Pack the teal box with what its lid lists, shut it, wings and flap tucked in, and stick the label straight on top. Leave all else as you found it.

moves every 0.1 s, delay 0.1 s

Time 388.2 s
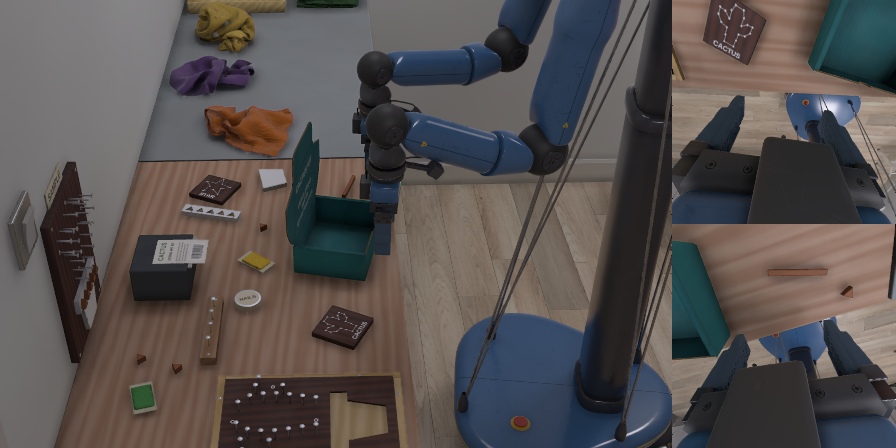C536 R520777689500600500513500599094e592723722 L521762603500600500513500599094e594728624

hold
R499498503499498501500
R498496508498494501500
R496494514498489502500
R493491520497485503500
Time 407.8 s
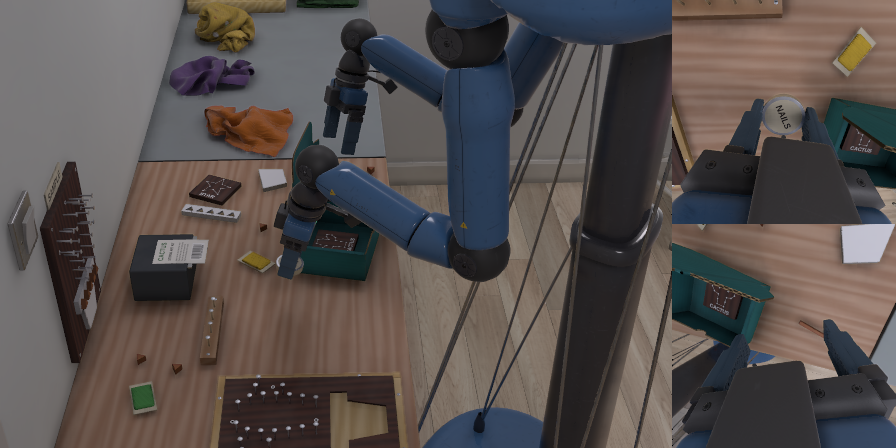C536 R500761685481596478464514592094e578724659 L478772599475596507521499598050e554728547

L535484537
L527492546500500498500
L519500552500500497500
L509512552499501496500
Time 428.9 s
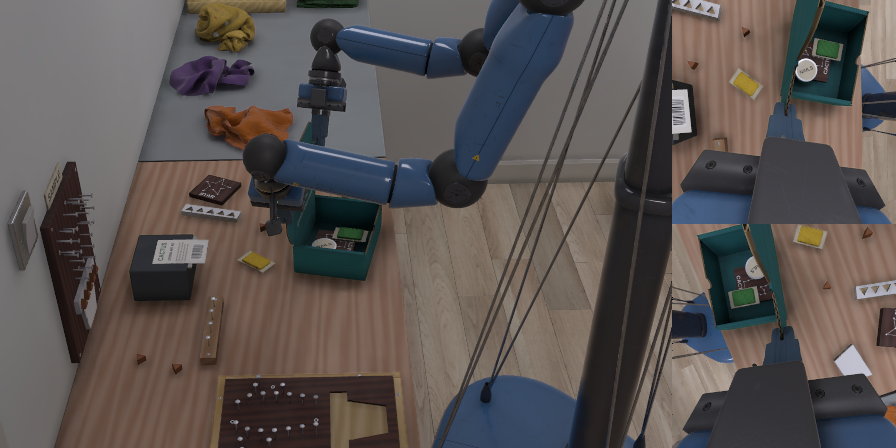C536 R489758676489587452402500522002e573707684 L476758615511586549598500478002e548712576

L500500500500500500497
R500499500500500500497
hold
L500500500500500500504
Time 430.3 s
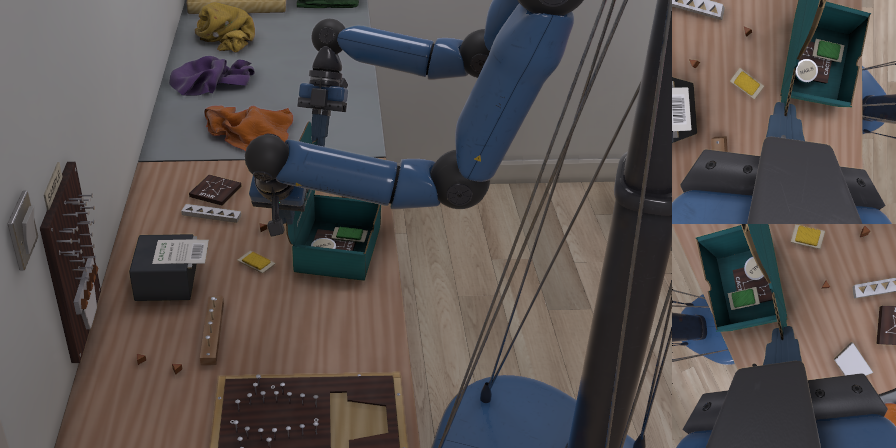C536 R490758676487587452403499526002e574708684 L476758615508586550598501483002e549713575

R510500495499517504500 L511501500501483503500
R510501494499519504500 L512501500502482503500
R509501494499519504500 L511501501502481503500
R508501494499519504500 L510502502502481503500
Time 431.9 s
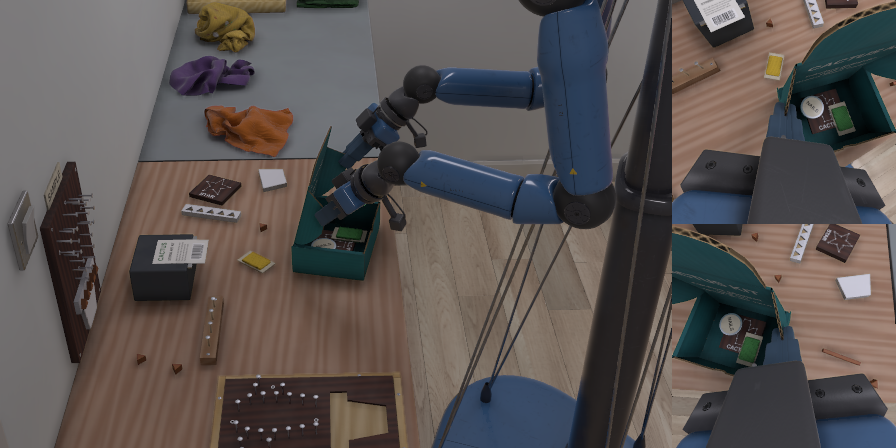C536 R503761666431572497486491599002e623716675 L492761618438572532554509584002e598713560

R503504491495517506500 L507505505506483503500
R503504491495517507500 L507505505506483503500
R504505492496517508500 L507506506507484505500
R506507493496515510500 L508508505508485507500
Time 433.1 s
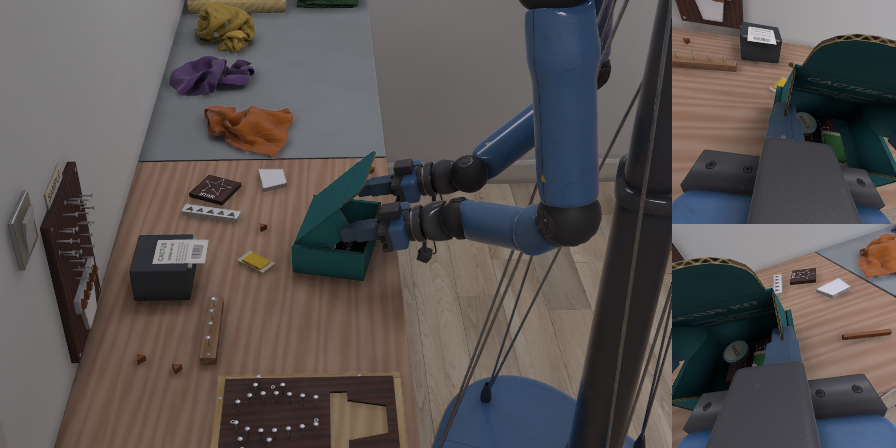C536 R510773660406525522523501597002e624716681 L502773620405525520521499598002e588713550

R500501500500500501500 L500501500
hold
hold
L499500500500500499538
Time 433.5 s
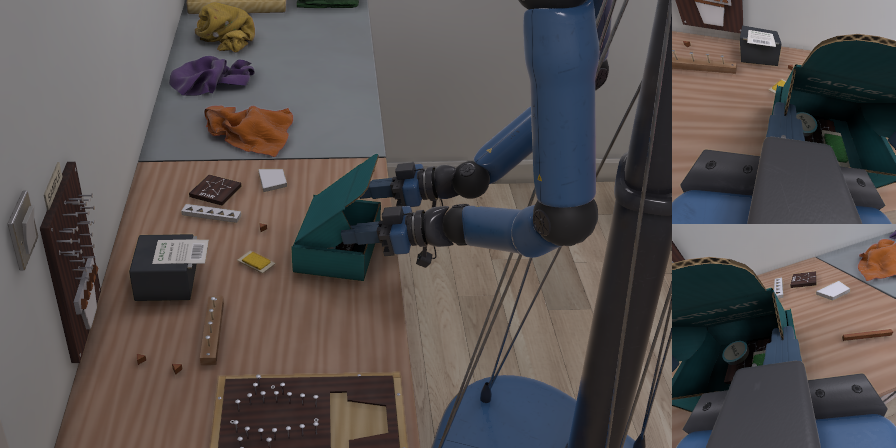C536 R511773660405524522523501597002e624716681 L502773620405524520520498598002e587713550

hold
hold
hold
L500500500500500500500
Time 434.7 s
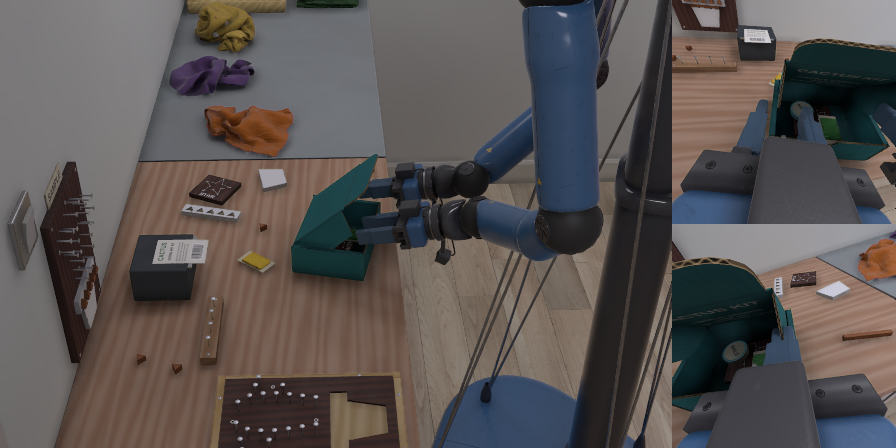C536 R510773660406524522523501597002e624716681 L511769619408529525528508596040e586711541

L512484503486511496500
L512484504486511496500
L511483505486511495500
L510483506486511495500
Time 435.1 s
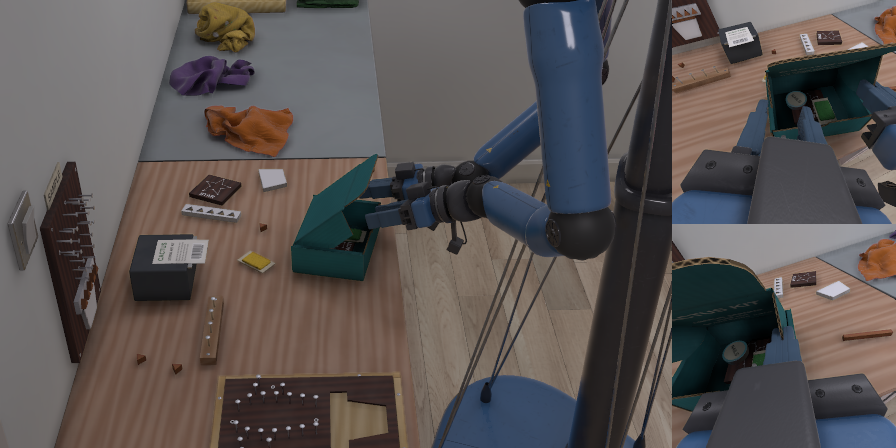C536 R510773660406524522523501597002e624716681 L517762621415541532544525586040e589707532

L509483506487512495500
L508483506487512495500
L507482507487512496500
L506482509487513496500
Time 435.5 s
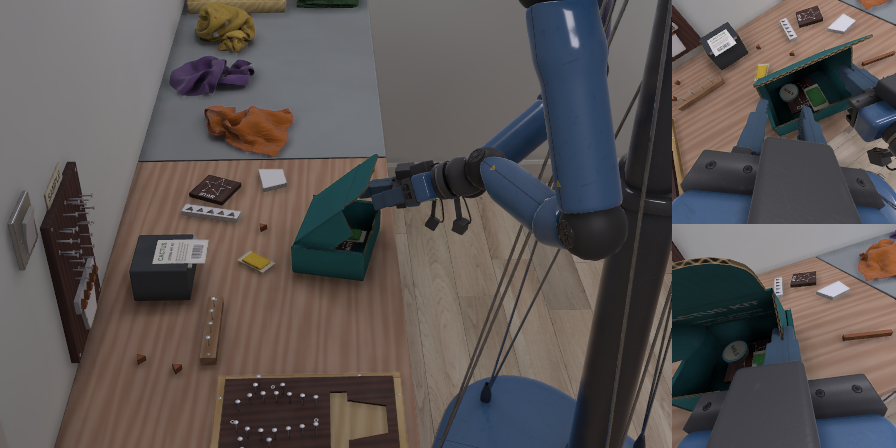C536 R510773660406524522523501597002e624716681 L520754623425555536561537570040e592704529

L503482510488513495500
L500482510488513495500
L498484511488514495500
L495485513489514495500
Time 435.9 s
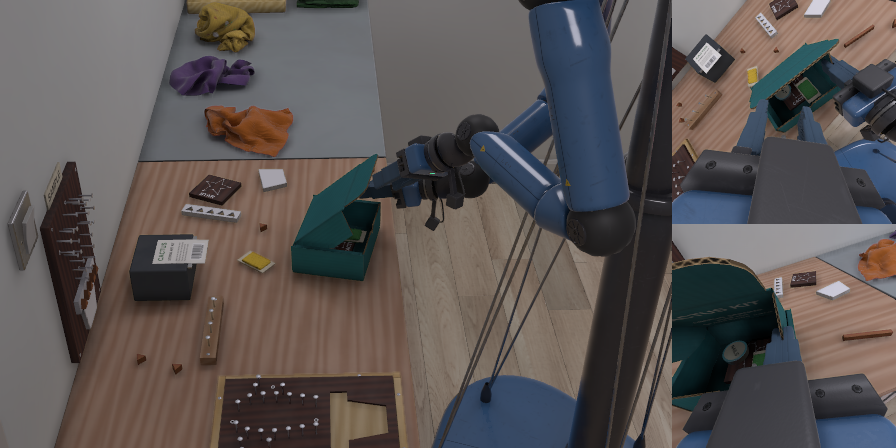C536 R510773660406524522523501597002e624716681 L522746627436567539575543550040e596705533

L492487514489515496500
L490489514489515496500
L487492513489515496500
L485495513490515496500
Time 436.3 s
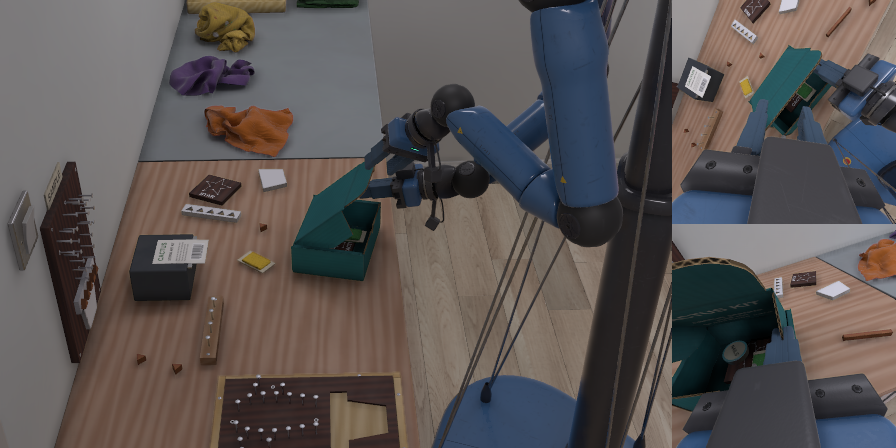C536 R511773660406524522523501597002e624716681 L518741633450577540587544524040e595711545

L484499513490515496500
L484502512490515497500
L485505510491515497500
L486509508491515497500
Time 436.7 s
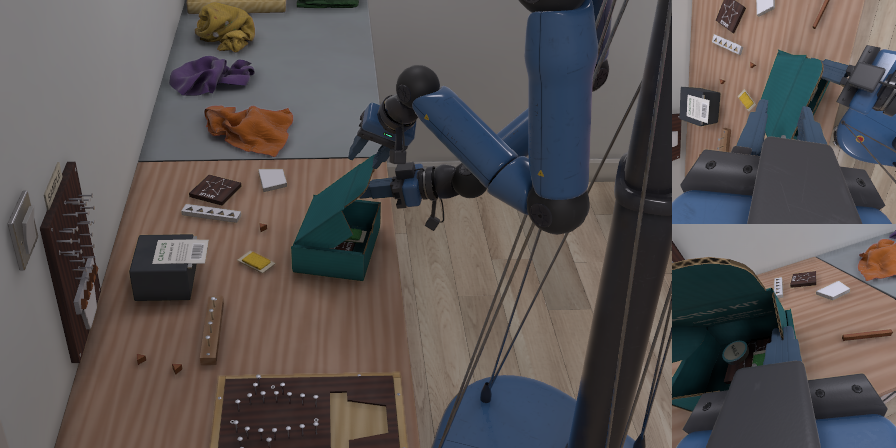C536 R511773660406524522523501597002e624716681 L510741639465586537591540494040e585716563

L491514505493511498500
L498517502495507498500
L504519499497503497500
L507521498499501496500
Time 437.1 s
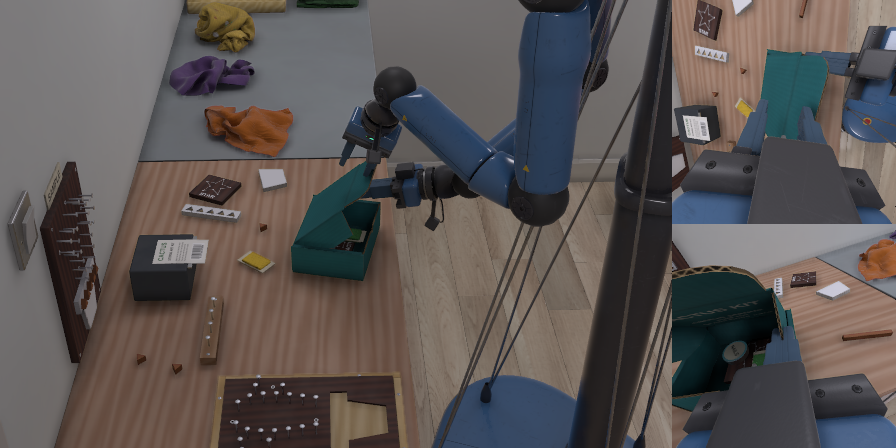C536 R510773660405524522523501597002e624716681 L508747641472590534591536480040e581717568

L505524498499500496500
L499526499499500497500
L494524501
L493519502
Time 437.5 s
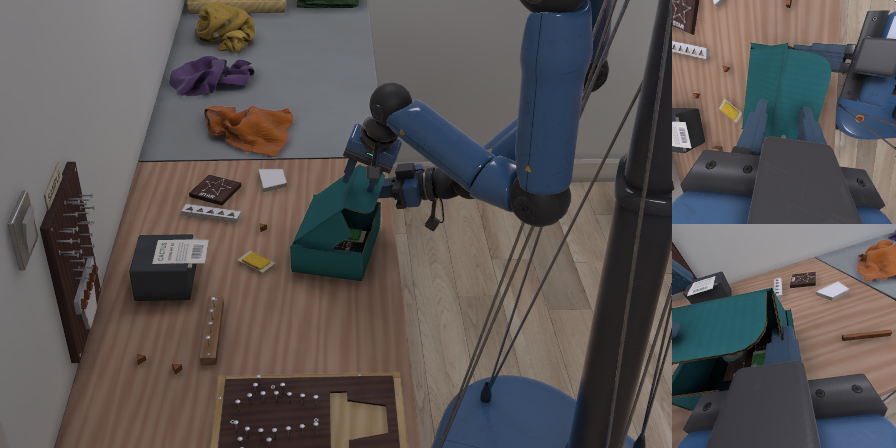C536 R510773660406524523524501597002e624716681 L509757640477592533593531479040e581717568

L498510501500499500500
L503501500
L505493499
L503489499
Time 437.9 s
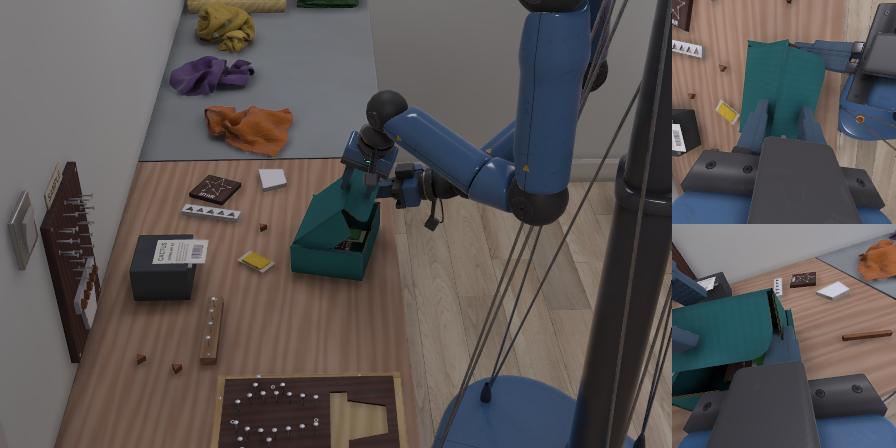C536 R510773660405524522523501597002e624716681 L509759641477592533593530479040e580717568

L501492499
hold
hold
hold
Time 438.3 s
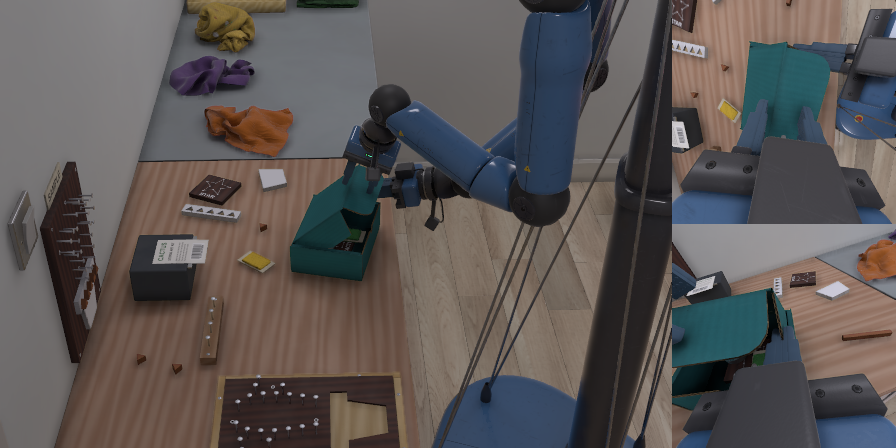C536 R510773660406524523524501597002e624716681 L509756640477592533593530479040e581717568

R501500500499499500540
R502500499499499500540
R503500499499499500540
R505499499499499500540
R513496497500500500540
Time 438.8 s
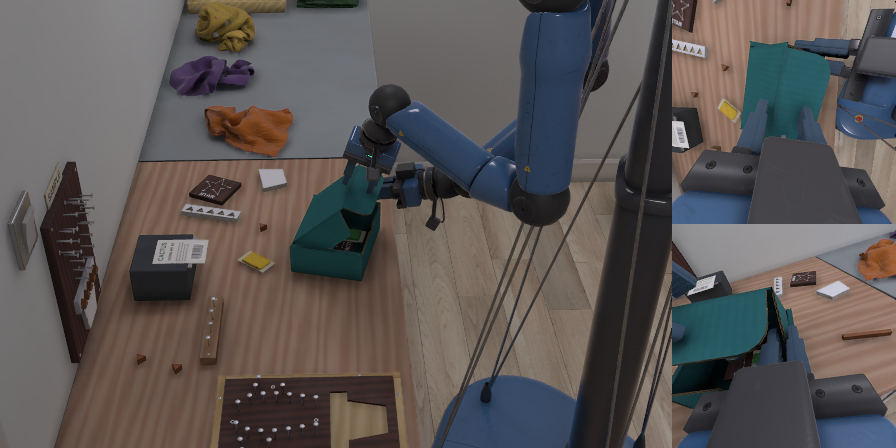C536 R511773660406524522523501597026e625716682 L509756640477592533593531479040e581717568

R521494495501499499540
R520494494503495495536
R515495494506490491500
R512496494508488489500
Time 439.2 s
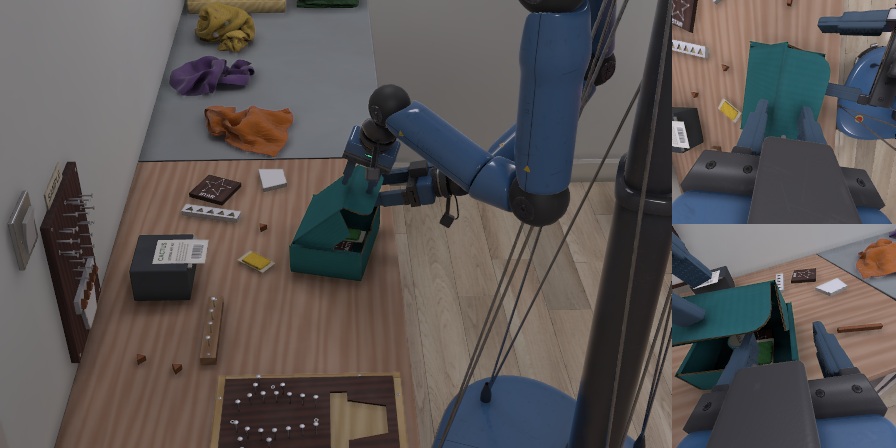C536 R518771658406527520520498598076e629714686 L509756640477592533593531479040e581717568

R511495495509488489500
R510494495508488488500 L500500500
R510493496508488488500
R510491498508487488500
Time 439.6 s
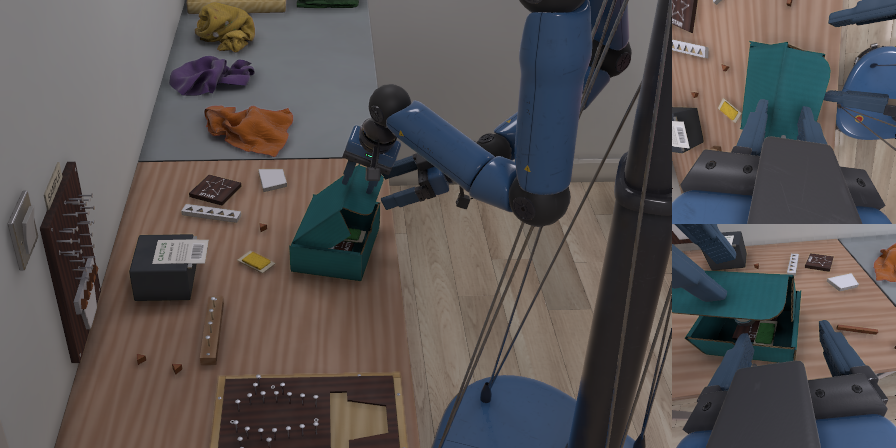C536 R524769655411544506498483599084e640711690 L509756640477592533593531479040e581717568

R509491500508488488500
R507491502508488489500
R506492503507488489500
R504492506507488488500
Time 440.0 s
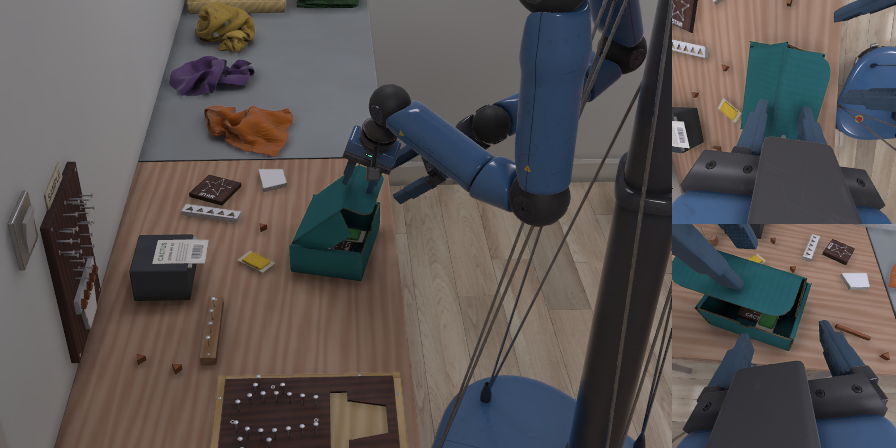C536 R528765656420559496477474594084e646709687 L509756640477592533593531479040e581717568

R501493509508488487500
R498494510507487487500
R495497511507486487500
R493500511506486488500
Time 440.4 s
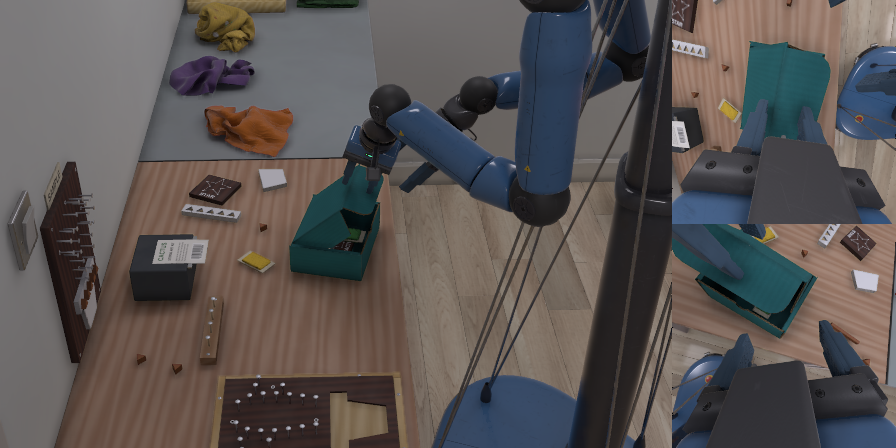C536 R528762659432572490458472586084e646710680 L509756640477592533593531479040e581717568

R491502511506487488500
R489504511506487487500
R487506511506486487500
R485509510505486487500
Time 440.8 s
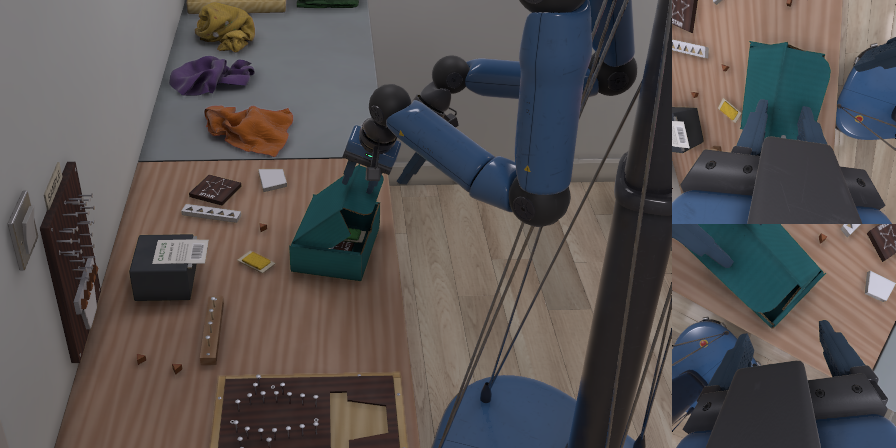C536 R524763664449585485436475573084e634714674 L509756640477592533593531479040e581717568

R484511508504486488500
R483512506504486488500
R481513505504485488500
R479515503502484489500
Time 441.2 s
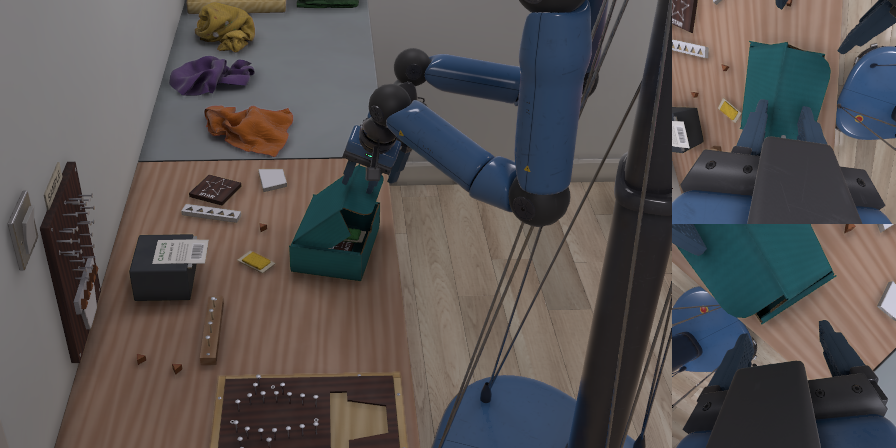C536 R516768668473594481416486553084e609717674 L509756640477592533593531479040e581717568

R478516502501484491500
R480516500501485493500
R482515498501487494500
R487514496501491496500
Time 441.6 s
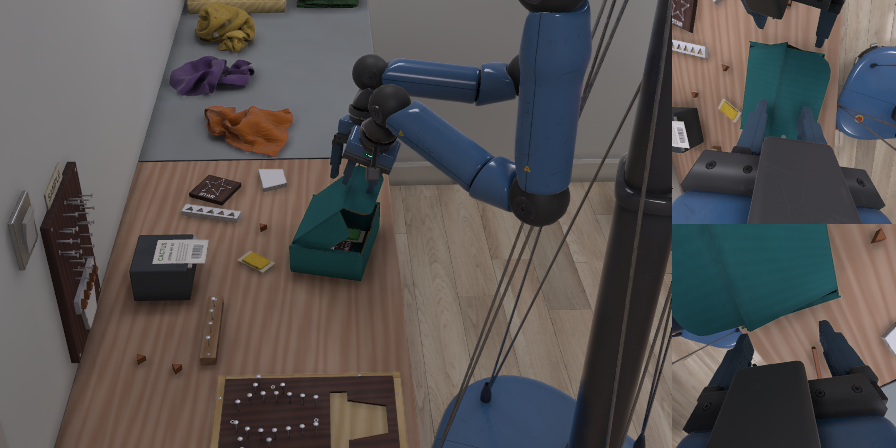C536 R507775668490597478405497531084e591714675 L509756640477592533593531479040e581717568

R493512495500495498500
R498510496500498499500
R499509498
R500509499
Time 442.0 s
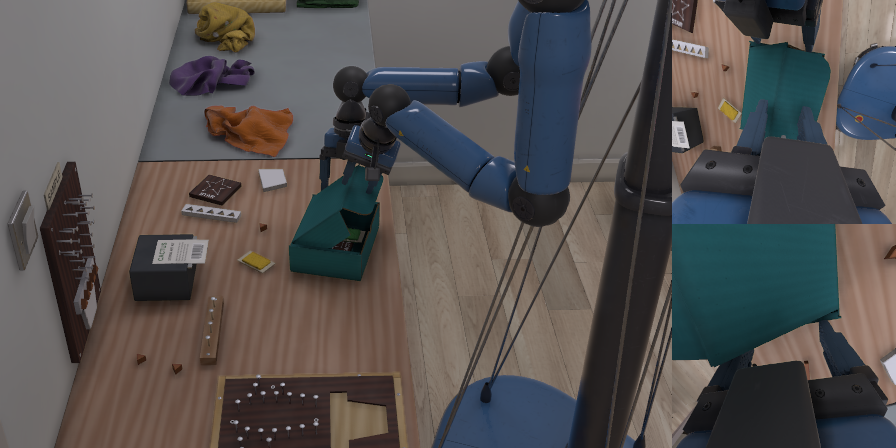C536 R504780667495597478403501524084e586713675 L509756640477592533593531479040e581717568

R500510500
R501509500
hold
hold
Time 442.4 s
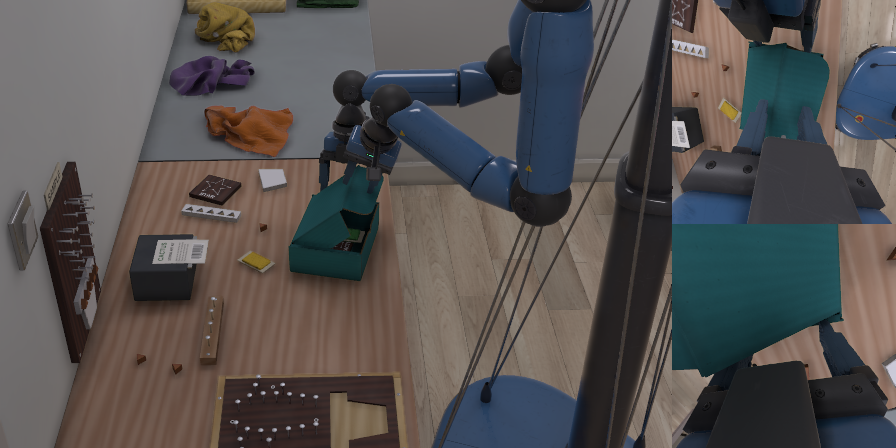C536 R504782667495597477403500524084e585713675 L510756640477591533593531479040e581716568

hold
L498508500501501503500
L497516500502501506500
L496519500502501509500
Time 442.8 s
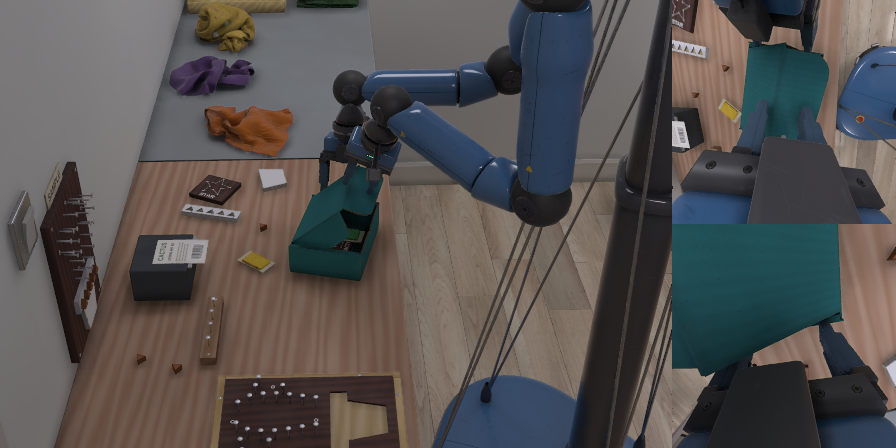C536 R504782666495597477403500524084e585713675 L510759640475590534592534479040e583716566

L494518501502501512500
L494517501503500515500
L493514502504500516500
L494512501503500514500
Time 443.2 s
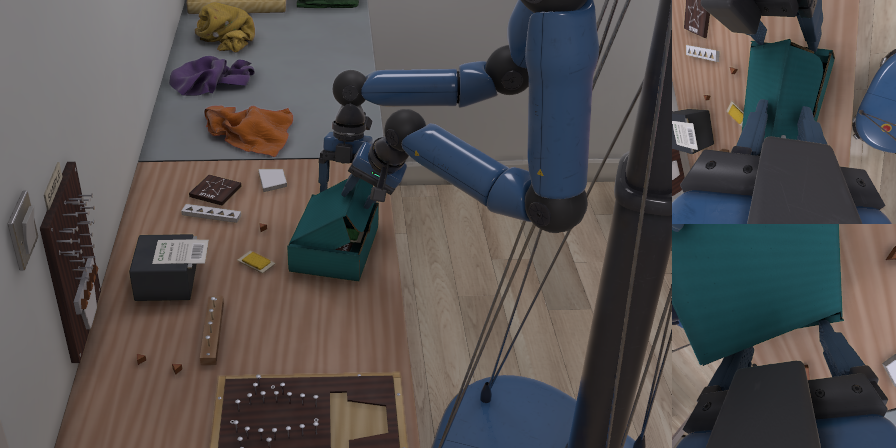C536 R504782666494597477403500525084e585713675 L509765640461584537585548480040e587716561

L496511501503500512500
L499512501502500510500
L501514500502500507500
L505514499500500501500
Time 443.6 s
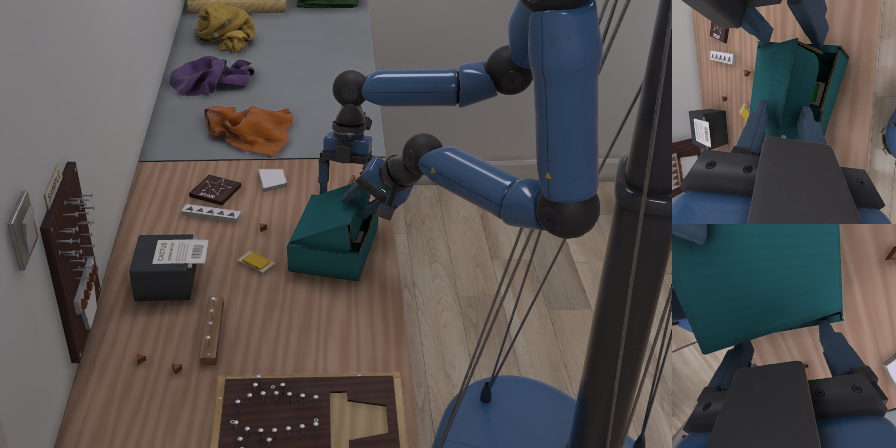C536 R504782666494597477403500525084e585713675 L508771640446574541574564482040e590714555

L507512499499500495500
L508508499498500492500
L508507499498500490500
L508512498498500491500
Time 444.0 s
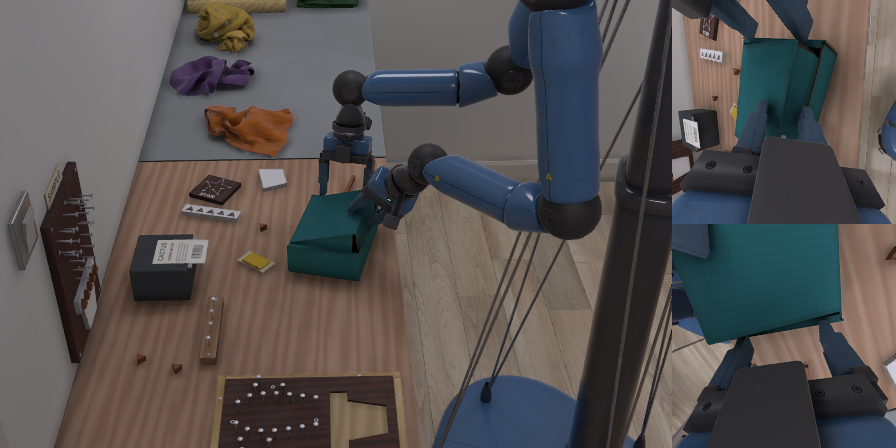C536 R504782666494597477403500525084e585713675 L512775639451578540579559481040e590714556

L507517498498500493500
L505519499
L502517500
L500511500
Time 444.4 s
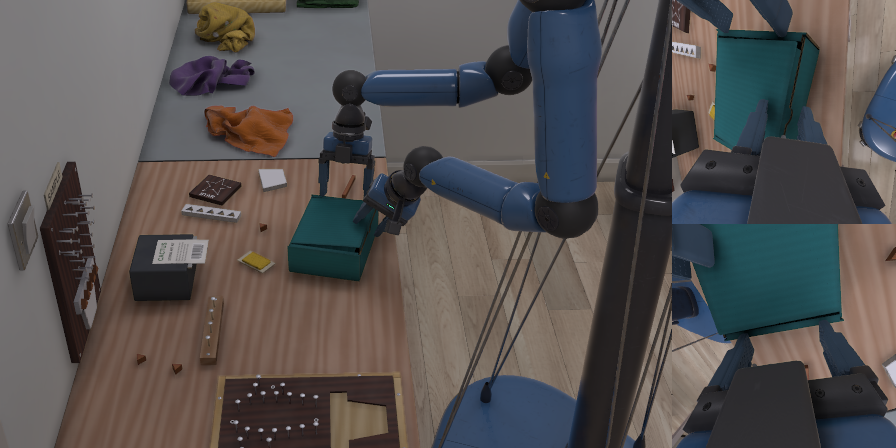C536 R504782666494597477403500524084e585713675 L515782639458582538583552480040e589715557

R503508501 L499503500
R503502501 L499495500500500499500
R503495501 L499489501
R501488501 L499484501
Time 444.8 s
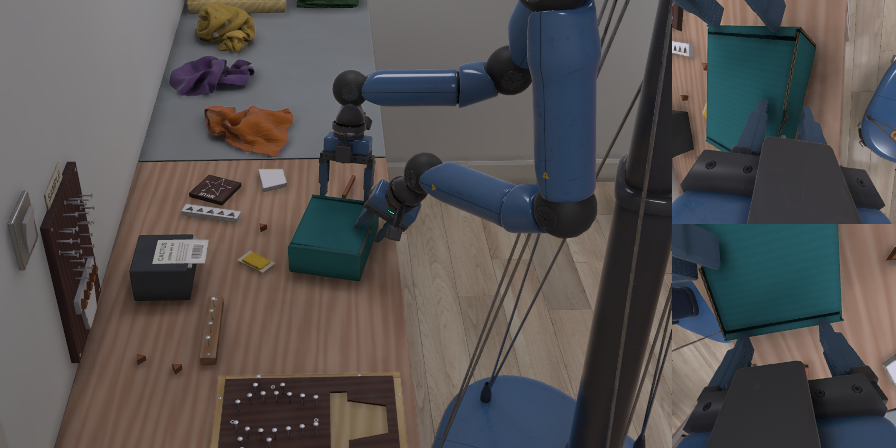C536 R504781667495597477403501524084e586713675 L514782639458582538583551480040e589715557

R500484502 L499483501
R501489501 L500489500
hold
R500499500 L500500500
